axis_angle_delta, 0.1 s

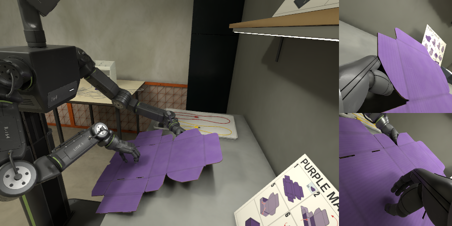R 414 -40 852, 14 8 -99, 93 34 16, 25, tips 13 19 105, 17 57 105, 4 58 105, -10 59 102, -23 60 92. L 624 99 875, -9 -95 -29, -100 8 4, 0, tips 10 -44 100, 17 -34 102, 4 -47 108, -10 -42 102, -23 -44 92. Base. Camera 655 -718 1392, -10 91 -40, 99 12 3

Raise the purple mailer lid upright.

right position: 0.7 -0.3 0.2; rotation: 0.35 -0.93 0.10 15.2; gripper: 1.7; thumb: 0.0 0.4 0.0; index: 0.0 -0.5 0.0; middle: 0.0 -0.5 0.0; ring: 0.0 -0.6 0.0; little: 0.0 -0.5 0.0
left position: 0.0 0.0 -0.1; thumb: 0.6 -2.1 -1.3; index: -0.1 1.0 -0.6; middle: 0.0 1.4 -0.8; ring: 0.0 0.0 0.0; little: 0.0 0.0 0.0
base: 0.0 0.0 0.0
